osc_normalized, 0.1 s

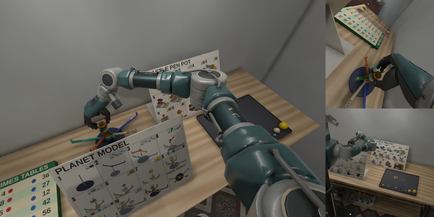R 574 51 154, -1 0 -100, 0 100 0, 33, tips 15 23 125, 24 71 125, 6 71 126, -10 40 66, -21 40 60. Base. Head -24 50. Camera 125 -34 702, 59 -26 -77, -41 -91 0

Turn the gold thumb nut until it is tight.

[0.001, 0.018, 0.005, 0.000, 0.000, 0.000, 0.31, 0.000, 0.000, 0.000, 0.000, 0.000, 0.000, 0.000, 0.000, 0.000, 0.000, 0.000, 0.000, 0.000, 0.000, 0.000, 0.000, 0.000, 0.000, 0.000, 0.000]
